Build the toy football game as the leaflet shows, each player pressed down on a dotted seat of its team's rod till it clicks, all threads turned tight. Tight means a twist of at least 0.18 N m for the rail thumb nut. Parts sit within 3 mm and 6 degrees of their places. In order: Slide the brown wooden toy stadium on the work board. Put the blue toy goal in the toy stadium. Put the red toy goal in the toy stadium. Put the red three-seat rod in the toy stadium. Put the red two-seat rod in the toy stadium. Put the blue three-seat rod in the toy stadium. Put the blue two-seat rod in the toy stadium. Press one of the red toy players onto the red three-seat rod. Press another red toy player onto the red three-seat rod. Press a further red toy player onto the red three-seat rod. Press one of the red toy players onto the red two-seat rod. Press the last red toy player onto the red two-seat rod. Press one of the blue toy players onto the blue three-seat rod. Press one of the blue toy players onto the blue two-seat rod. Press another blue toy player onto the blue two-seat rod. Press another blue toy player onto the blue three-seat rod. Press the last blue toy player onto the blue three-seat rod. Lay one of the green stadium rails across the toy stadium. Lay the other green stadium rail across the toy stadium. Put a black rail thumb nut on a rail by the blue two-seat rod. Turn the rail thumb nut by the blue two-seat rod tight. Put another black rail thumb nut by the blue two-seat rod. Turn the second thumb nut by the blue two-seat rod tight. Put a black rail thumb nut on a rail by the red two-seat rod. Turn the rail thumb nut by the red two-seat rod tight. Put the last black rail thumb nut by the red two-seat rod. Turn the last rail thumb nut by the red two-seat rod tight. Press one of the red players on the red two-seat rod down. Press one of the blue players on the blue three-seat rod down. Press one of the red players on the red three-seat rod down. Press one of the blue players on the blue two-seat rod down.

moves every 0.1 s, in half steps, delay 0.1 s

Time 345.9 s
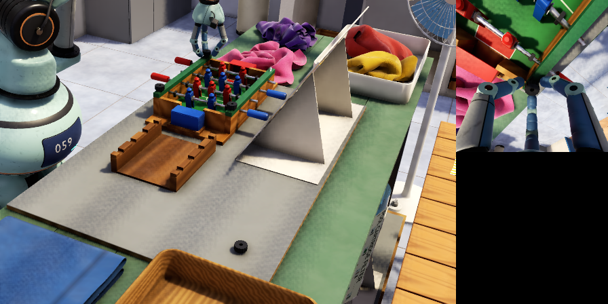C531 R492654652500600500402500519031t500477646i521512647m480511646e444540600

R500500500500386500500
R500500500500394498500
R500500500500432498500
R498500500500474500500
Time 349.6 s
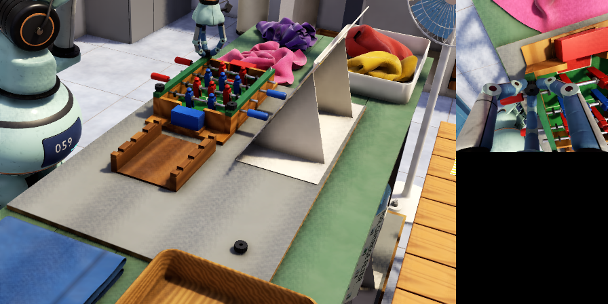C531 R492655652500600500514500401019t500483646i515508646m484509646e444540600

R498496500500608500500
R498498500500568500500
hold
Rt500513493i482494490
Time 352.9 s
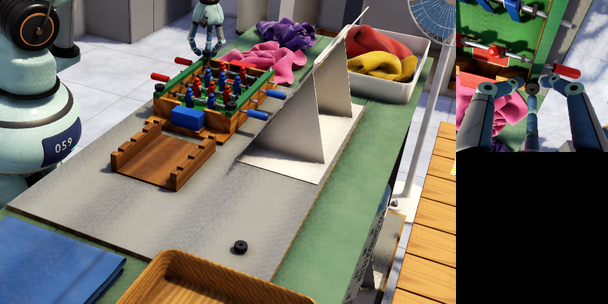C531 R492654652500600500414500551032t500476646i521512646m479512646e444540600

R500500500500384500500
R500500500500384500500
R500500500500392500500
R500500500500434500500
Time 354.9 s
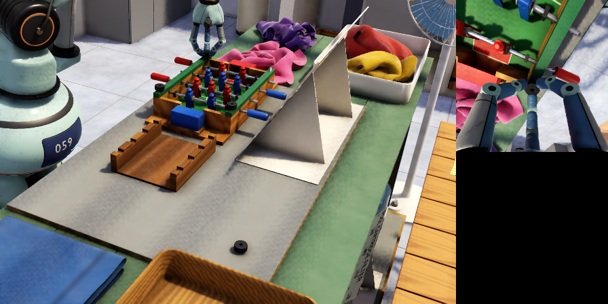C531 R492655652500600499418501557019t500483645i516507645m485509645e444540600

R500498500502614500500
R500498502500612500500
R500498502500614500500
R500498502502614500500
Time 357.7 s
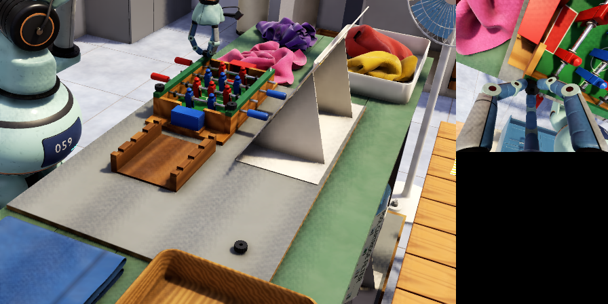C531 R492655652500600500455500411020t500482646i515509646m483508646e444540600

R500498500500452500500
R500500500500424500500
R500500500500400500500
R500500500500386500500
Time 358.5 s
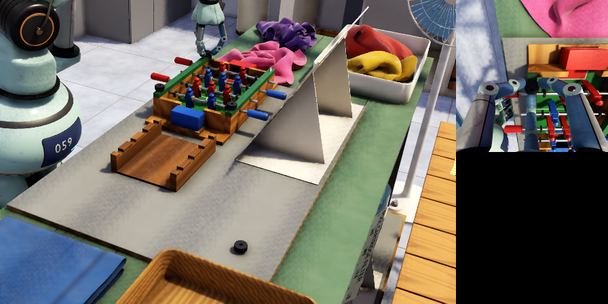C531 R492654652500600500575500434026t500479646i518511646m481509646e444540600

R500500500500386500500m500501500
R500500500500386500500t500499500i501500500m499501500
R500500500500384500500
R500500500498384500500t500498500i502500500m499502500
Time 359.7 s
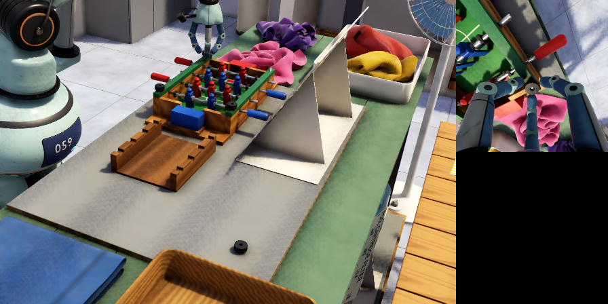C531 R492654652500600500482500598032t500476646i521512647m480511647e444540600

R500500500500384500500
R500500500500386500500
R500500500500384500500
R500500500500386500500
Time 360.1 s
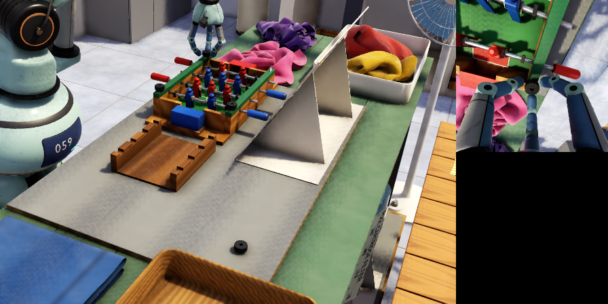C531 R492654652500600500414500551032t500476646i521512647m480511647e444540600

R500500500500394500500
R500500500500434500500
R500500500500476500500
hold
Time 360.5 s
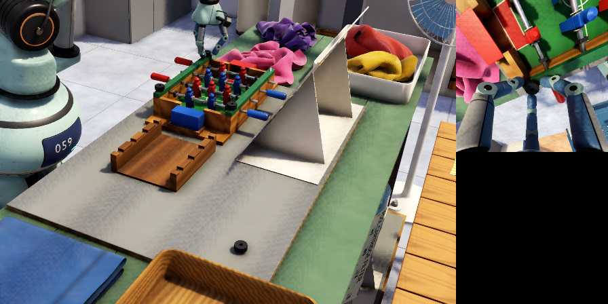C531 R492654652500600500402500482032t500476646i521512647m480511647e444540600

hold
R500500500500502498500t500504500i495497500m505498500
hold
R500500500500506500500t500504500i495497500m505497500
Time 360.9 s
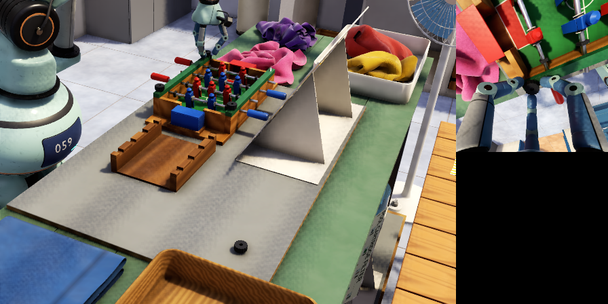C531 R492654652500600500402500480030t500477646i520512647m480511647e444540600

R500500500500512500500t500504501i496497500m504498500
R500502500500530500500t500502500i499499499m501499499
R500502500500552500500t500507496i489494494m511493494
R502500500500578500500t500514492i480490488m519488488
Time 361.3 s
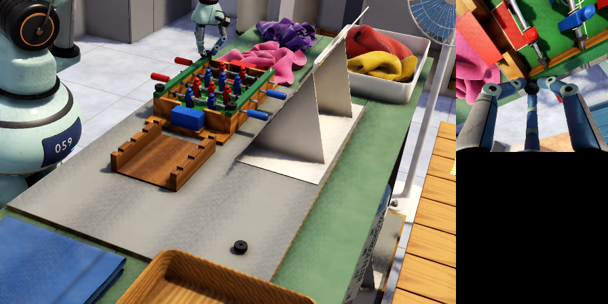C531 R492654652501600500400501492022t500480647i516509647m484510647e444540600

R502500500500600500500t500511494i484493491m515490491
R500500502500612500500t500512494i481491489m518487489
R500498502502614500500t500515492i477490486m521485486
R502498500502612500500t500517491i474489484m523484484
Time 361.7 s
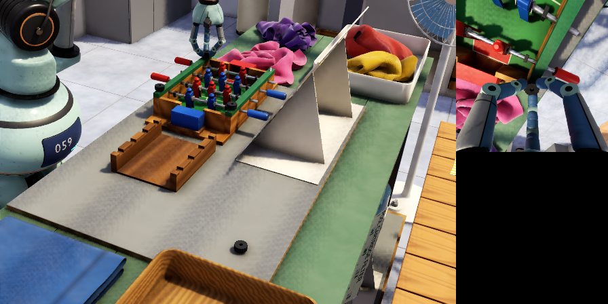C531 R491655652500600499425501566019t500482645i516507646m486510646e444540600

R502498500500612500500t500518490i473489483m524483483
R502498500500612500500
R502498500500614500500i473490483
R502498500500612500500
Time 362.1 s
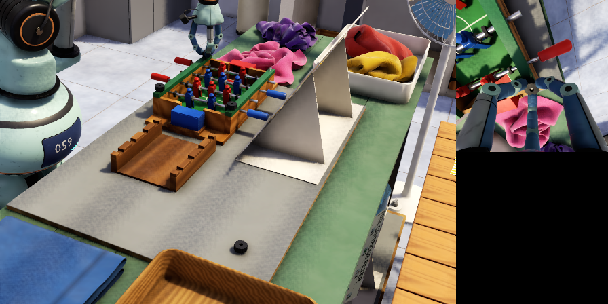C531 R491655652500600500489500599018t500482645i515507646m486509646e444540600

R502498500500612500500
R502498500500612498500
R502498498500614498500
R500498498502614500500i472491484
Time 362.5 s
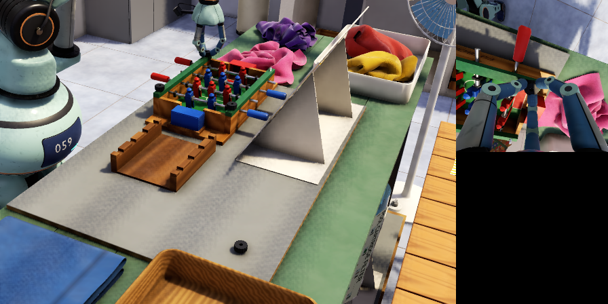C531 R492655652500600499566500575018t500482645i515507646m486509646e444540600

R500498498502612500500
R500498498500610500500
R500498500500612500500i472492483m523482483
R500498500500612500500
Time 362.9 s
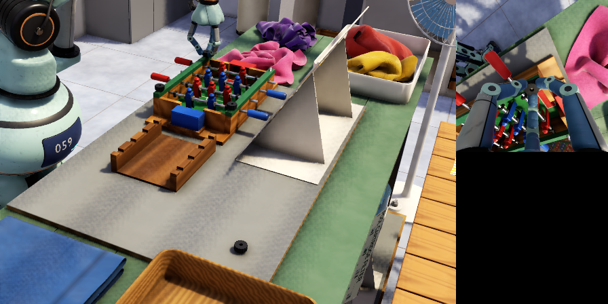C531 R492655652501600500600499500018t500483645i516506646m486510646e444540600

R500498500502612500500i470494483m522480483
R500498500502612500500i469496482m520478483
R500498500500606500500i468499483m519476483
R500498500500566500500m517474483
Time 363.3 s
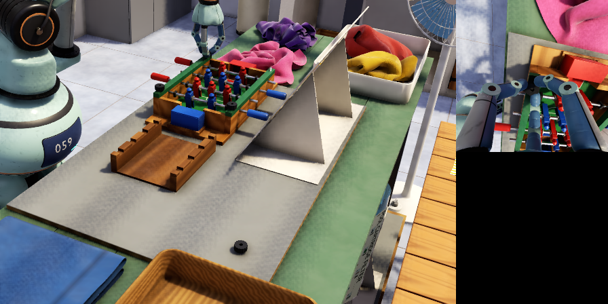C531 R492655652500600500567500425019t500483645i517503646m490514645e444540600

R500498500500526500500t501518491i467500483m515472483
R498498498t501518491i470502484m515470483
Rt501518491m514469483
R496498498500504500500t501518491i472503485m514468483
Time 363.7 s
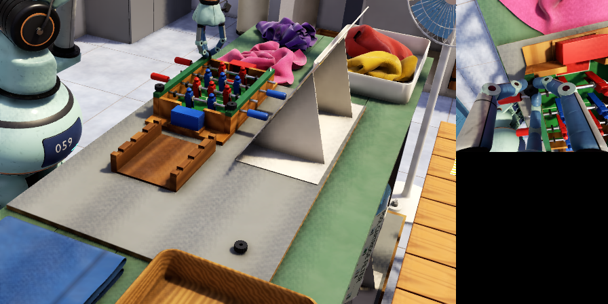C531 R492655652500600500541500409017t500483645i513503645m490515645e444540600

R496498498500526500500
R496498500500552500500t501518491i473504486m513468482
R494498500500564500500
R494498500500562500500t501518491i475505488m512468483
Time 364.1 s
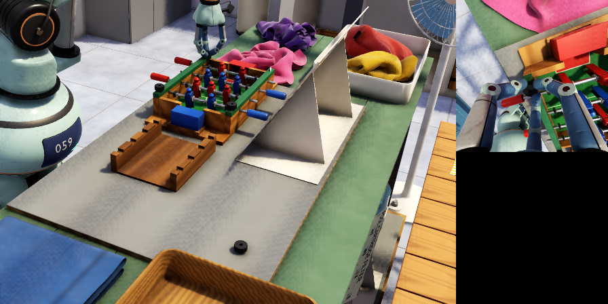C531 R492655652501600500523500403016t500482645i512504644m490515646e444540600

R494498502500540500500
R496498502
Rt501517491i476506489m510467484
hold
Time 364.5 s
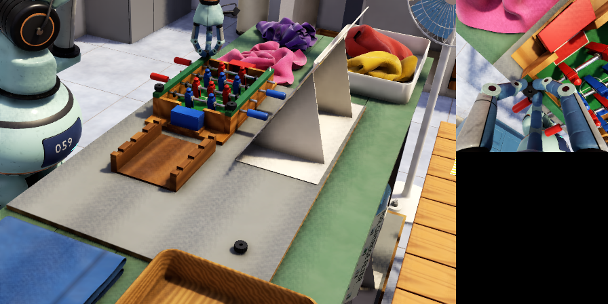C531 R492655652501600500494500400016t500483645i511503644m491516645e444540600

Rt501513494i483502492m510475489
Rt500504498i495501498m504494497
Rt500499500i501501500m499500500
Rt500497500i502502500m497501500
R496498500500502500500t500495500i503504500m494501500
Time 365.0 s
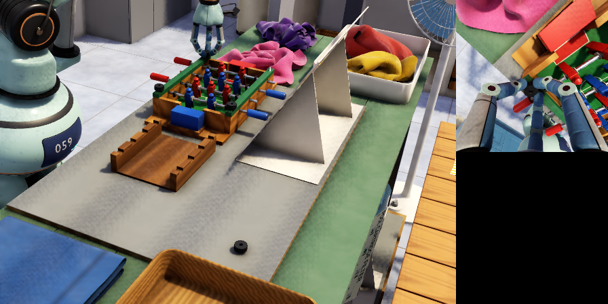C531 R492655652501600500494500400020t500481645i514503645m492519645e444540600

Rt500492501i507509501m488499501
Rt500495501i509510501m488499501
R500500500i507509501m491495501
Ri503503501
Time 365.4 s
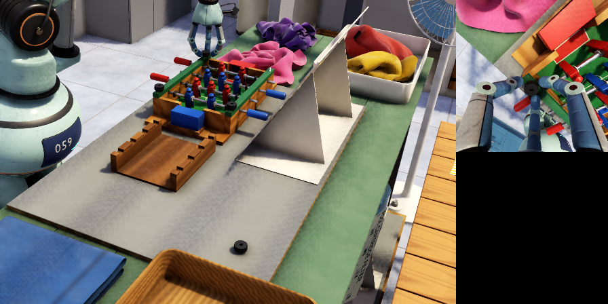C531 R492654652501600500493500400035t500474646i522511646m481518646e444540600

Ri500501501
Rm500498500
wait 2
R500480496500498500500m499500500
R501462490500496500500
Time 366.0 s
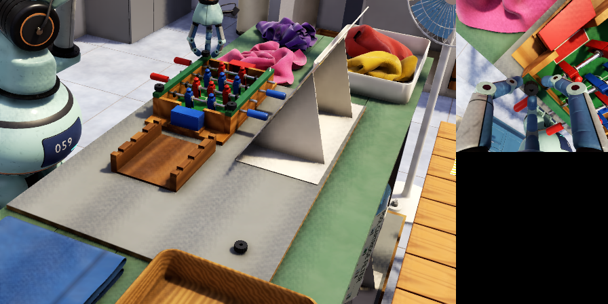C531 R492654652501600500493500400036t500474646i523513647m478513646e443539599

R502462474500492500500
R505474454500490502500
R509484428498482502500
R513486405498474500500
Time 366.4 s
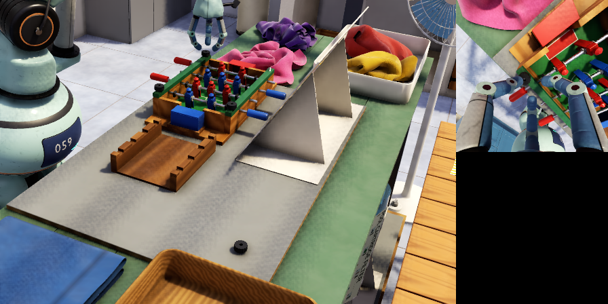C531 R492647647500600500498500400037t500474646i523513647m477513646e442535595

R512488383500468500500
R513492373500462500500
R515498369500456500500
R515500367498452500500
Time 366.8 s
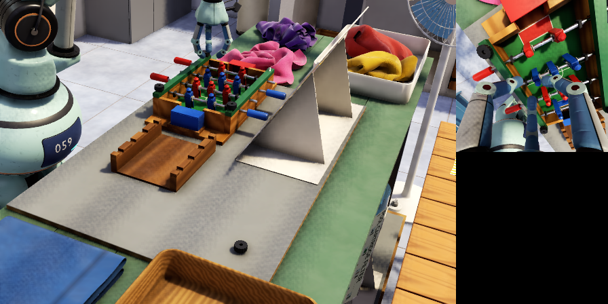C531 R495645623501600501522500402037t500474646i523513647m477513646e439529582

R515500367498448500500
R513500367498446500500
R515500367498444500500
R515500367498442500500
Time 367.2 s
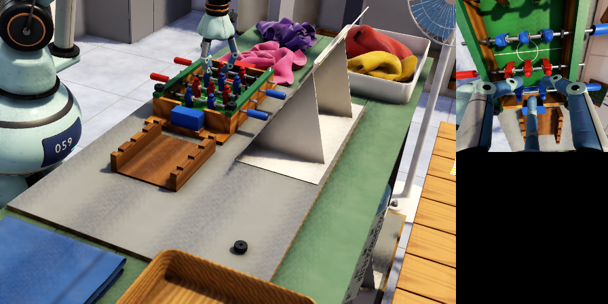C531 R498645594501600501556501417037t500474646i523513647m477513646e436526569

R515500367498440500500
R515500367498438500500
R515500369498438500500
R515500369498436500500
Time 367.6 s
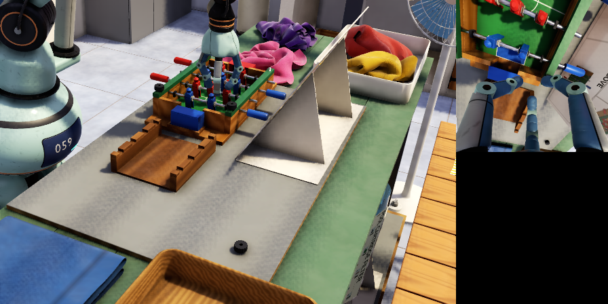C531 R501645565500600502586501450037t500474646i523513647m477513646e435525559

R515500367498436500500
R517500369496438500500
R517500367496438500500
R515502369498438500500
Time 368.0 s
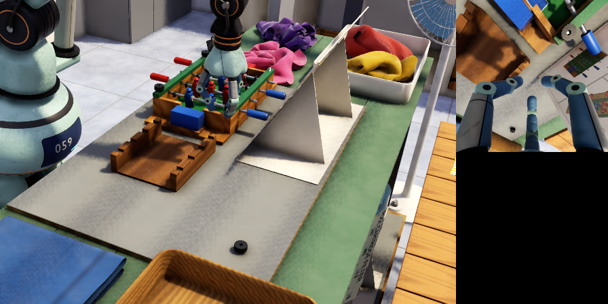C531 R505645537500600501600500494037t500474646i523513647m477513646e438528550

R515502367498438500500
R518500365498440500500
R518500365498442500500
R517502367498444500500
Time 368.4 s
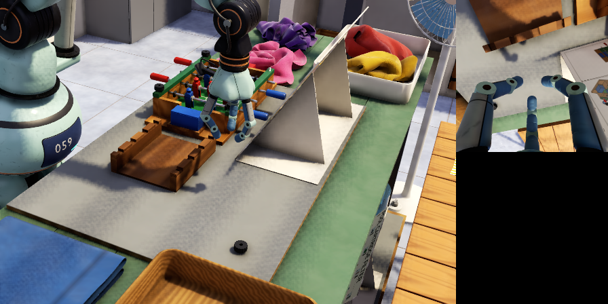C531 R508645504499600501590500544037t500474646i523513647m477513646e444536536

R517504367498448498500
R517508371498452498500
R515522373498454500500
R515540377498458500500
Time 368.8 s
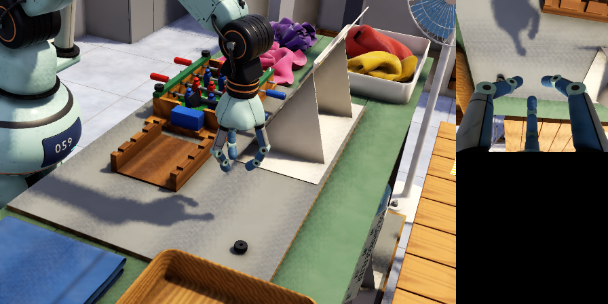C531 R511645479500600501570499571037t500474646i523513647m477513646e448546525

R513564395498462500500
R512584419496468500500
R507582454496478498500
R505566482498486498500
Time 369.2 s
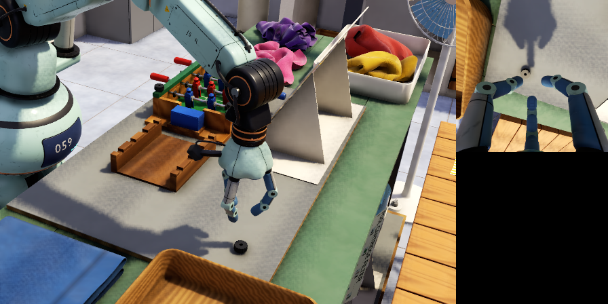C531 R513660455498600501545500589037t500474646i523513647m477513646e454568510

R502538496
hold
hold
hold
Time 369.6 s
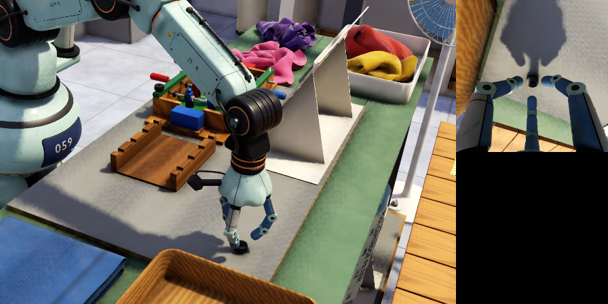C531 R514667454499600500542500591037t500474646i523513647m477513646e455571509

R504508502
R506518502
R504524502
R502524500
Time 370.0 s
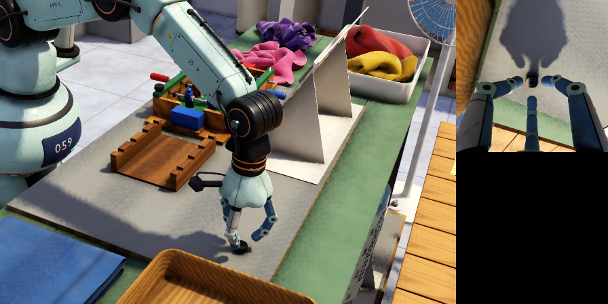C531 R514668454499600500542500591037t500474646i523513647m477513646e456572509

R502520500
R500516500
R500510500
R500504500
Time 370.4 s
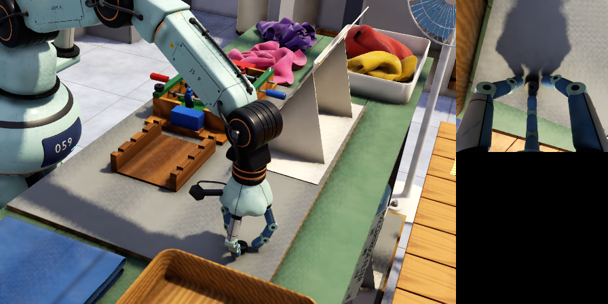C531 R515673454499600500542500591037t500474646i523513647m477513646e456575508

hold
hold
Rt500505500i496497500m503498500
hold
Rt500505500i495497500m503498500
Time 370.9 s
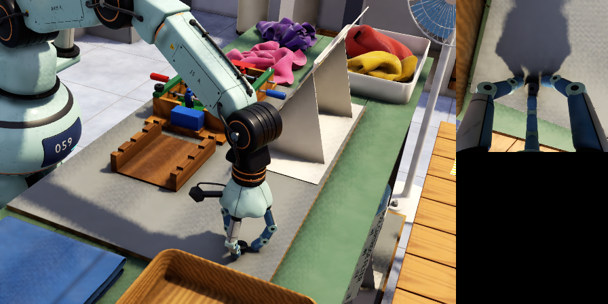C531 R515673454499600500542500591033t500477646i521512647m478513646e457575508

Rt500505500i495497500m504498500
Rt500505500i495498500
Rt500505500i495497500m504498500
Rt500499500i499500499m504498500
